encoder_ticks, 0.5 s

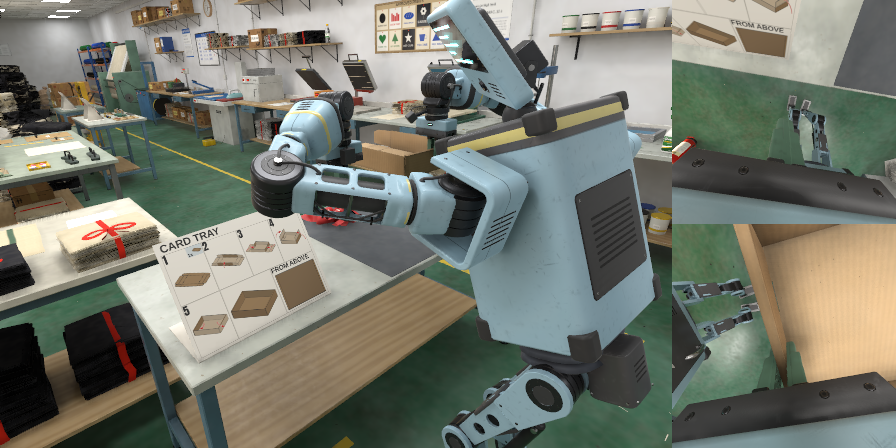R joints 130 25 -80 112 -67 100 1, 368 -67 1162, 1 0 -100, 100 -1 1, 9. L joints 126 58 -79 119 113 -107 65, 380 264 1143, -5 -1 -100, -1 -100 1, 0. Torso joints 456. Base. Camera -399 851 1474, 75 -54 -40, -60 -80 -5
3527,2335,1141,3320,1290,3184,2054,9,3477,2706,1150,3399,3329,827,2789,0,456,0,0,2048

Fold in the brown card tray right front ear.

3529,2332,1141,3318,1288,3184,2055,0,3477,2708,1150,3398,3328,827,2786,0,456,13,-35,2065
